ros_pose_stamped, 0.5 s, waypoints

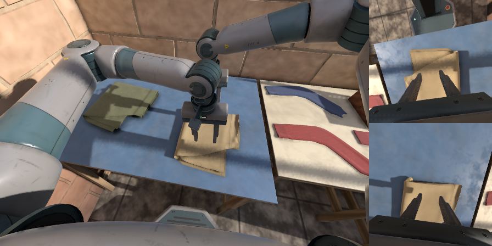R 588 -56 96, -2 -13 -99, -9 -99 13, 56. L 419 -42 97, 0 -13 -99, 9 99 -13, 57. Base. Head 6 53. Camera 130 7 563, 60 6 -80, 10 -100 0
right_pose: {position: {x: 0.5877, y: -0.0564, z: 0.0959}, orientation: {x: 0.997, y: -0.047, z: -0.008, w: 0.063}}
right_gripper: {position: 0.0558}
left_pose: {position: {x: 0.4188, y: -0.0416, z: 0.0971}, orientation: {x: 0.047, y: 0.997, z: -0.064, w: 0.005}}
left_gripper: {position: 0.0574}
base: {forward: 0.0000, left: 0.0000, turn_left: 0.000}
head: {pan: 0.099, tilt: 0.918}

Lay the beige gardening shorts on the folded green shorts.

right_pose: {position: {x: 0.5864, y: 0.0333, z: 0.0638}, orientation: {x: 0.995, y: -0.057, z: -0.004, w: 0.087}}
right_gripper: {position: 0.0588}
left_pose: {position: {x: 0.4033, y: 0.0530, z: 0.0640}, orientation: {x: 0.055, y: 0.994, z: -0.090, w: -0.004}}
left_gripper: {position: 0.0578}
base: {forward: -0.0001, left: -0.0001, turn_left: 0.000}
